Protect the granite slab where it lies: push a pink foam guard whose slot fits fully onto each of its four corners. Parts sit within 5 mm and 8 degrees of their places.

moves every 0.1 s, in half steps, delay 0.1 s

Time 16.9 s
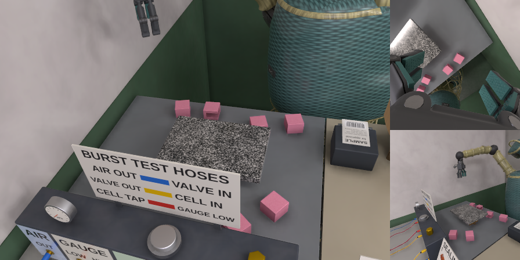C542 R455605484500600500476500597112e504540593

hold
B499500504
B495500516
B490500531
R505498494 B485499545
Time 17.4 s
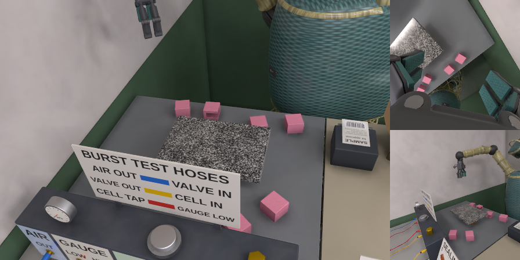C542 R458605480500600500473500596112e504540592

B482499556
B479499564
R502500498 B478499567
B477498571
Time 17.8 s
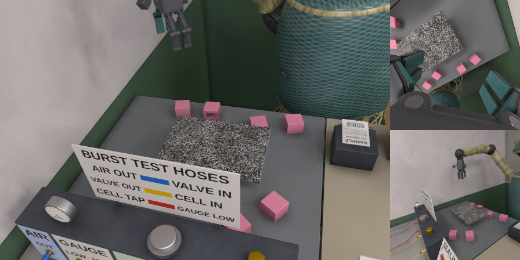C542 R478605457500600500457500590112e503540576

B478499568
B479499561
B482499553
B486499543
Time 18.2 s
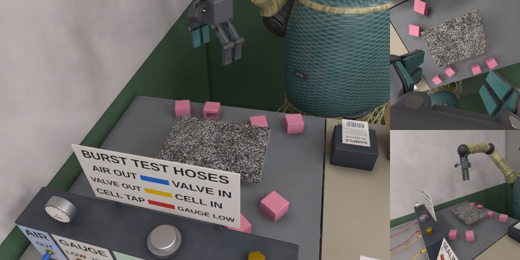C542 R506605436500600501439499580112e506540557

R498500500 B491500528
B496500512
R495500506
hold
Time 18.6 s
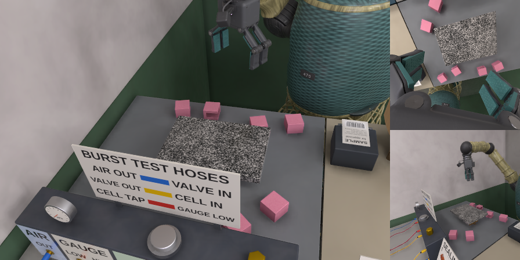C542 R516605430500600501434499575112e509540549

hold
R502500498
hold
hold
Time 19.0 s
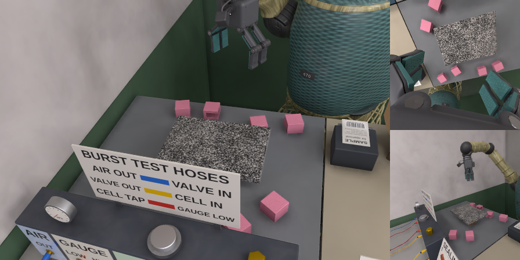C542 R516605431500600500434500575112e509540550

R508508505500496500494
R517518512500492500487
R530534521500486500500
R543552532500480500490
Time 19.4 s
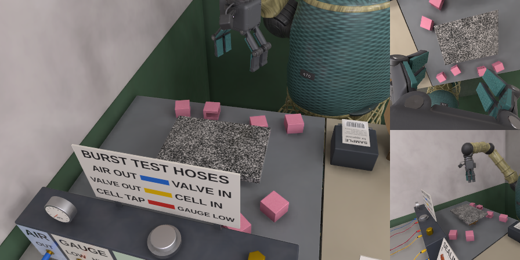C542 R518608432500600500431500572098e508540551

R555570539500474500500e482508522
R564586546500470500494e476512520
R568596549500470500500e479512514
R569600551500468500494e481510506
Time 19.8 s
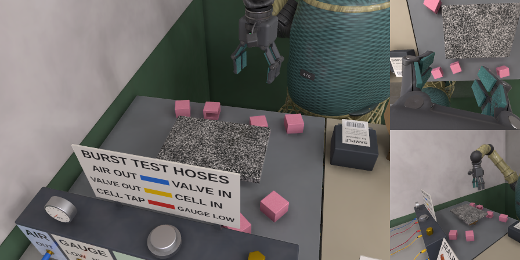C542 R531625442499600500417499556086e505542555

R569600551500468498500e482512496
R569600551500468498494e485512489
R568600549500468498500e488512479
R570600549500468498500e493512469
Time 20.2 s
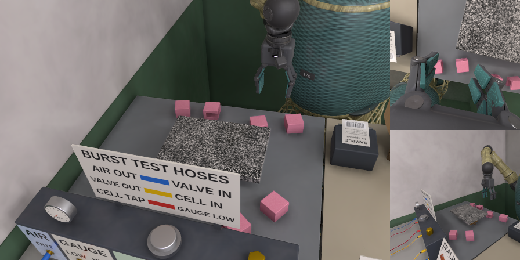C542 R546648453499600500406499534073e502544555

R571598551500468498500e498512460
R568590549500470500500e502510456
R558574542500474500500
R547560535500478498497
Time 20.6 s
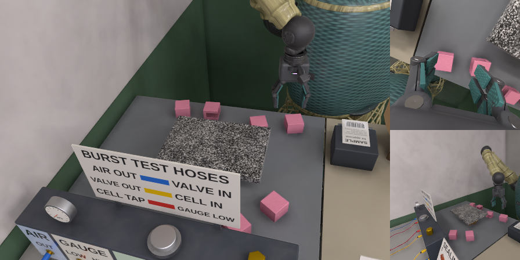C542 R561669464499600500401499511073e502546546

R532540523500484498500
R519522514500492498500
R509508507
R502502502500498500500
